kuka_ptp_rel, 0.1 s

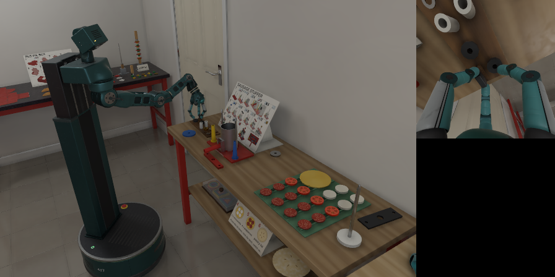R joints -63 64 44 -40 -99 -108, 407 498 46, 0 0 -100, -95 31 0, 39, tips 0 -23 155, 30 17 152, -23 13 153. Torso joints 513. Base. Camera 1052 -1375 906, -27 85 -46, 96 27 -5

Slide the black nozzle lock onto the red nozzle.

PTP_REL {A1 -0.01, A2 0.03, A3 -0.08, A4 0.00, A5 0.03, A6 0.03}
GRIP(24.1)
SET_thumb({thumb_x 0.0, thumb_y 3.5, thumb_z -0.5})
SET_middle({middle_x 1.0, middle_y -0.6, middle_z 0.2})
